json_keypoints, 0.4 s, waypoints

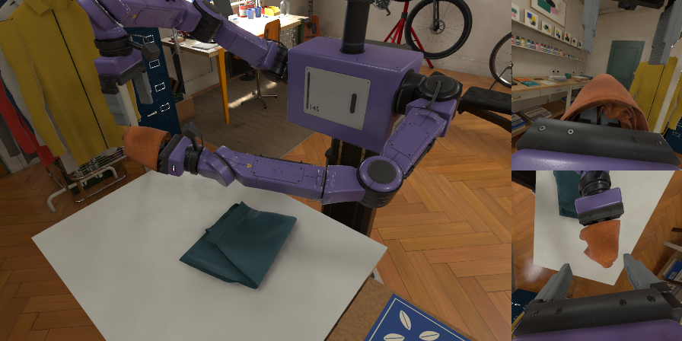R 599 -239 1262, 0 0 -100, 88 47 0, 94. L 624 -229 1182, 49 -85 21, -86 -50 -2, 8. Base. Camera 904 400 1567, -58 -54 -60, -65 76 -5
{"right": {"points": [599.7, -239.4, 1382.4, 549.1, -266.0, 1262.5, 649.5, -212.7, 1262.2]}, "left": {"points": [565.2, -127.9, 1156.9, 611.6, -236.6, 1181.8, 636.2, -222.3, 1182.2]}, "base": [0.0, 0.0, 0.000]}

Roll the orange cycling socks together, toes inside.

{"right": {"points": [605.3, -233.7, 1350.6, 556.4, -261.3, 1230.2, 654.9, -204.6, 1230.9]}, "left": {"points": [565.2, -128.4, 1156.8, 615.2, -235.1, 1181.7, 632.5, -225.0, 1182.0]}}
